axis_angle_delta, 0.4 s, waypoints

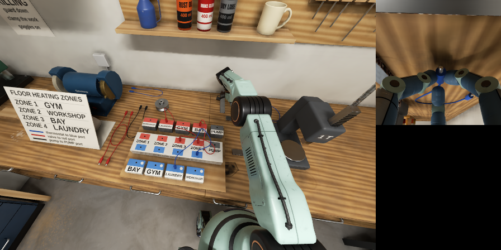R 685 -31 28, -1 -53 -85, 87 -43 26, 13, tips 0 -10 146, 11 10 146, -16 9 146. Base. Camera 41 219 675, 57 7 -82, 13 -99 0

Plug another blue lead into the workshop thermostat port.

position: 0.0 0.1 -1.1; rotation: 0.68 -0.14 0.72 0.1; gripper: 0.0; thumb: 0.0 0.8 -0.3; index: -0.7 -1.1 -0.6; middle: 0.0 0.0 0.0
base: 0.0 0.0 0.0
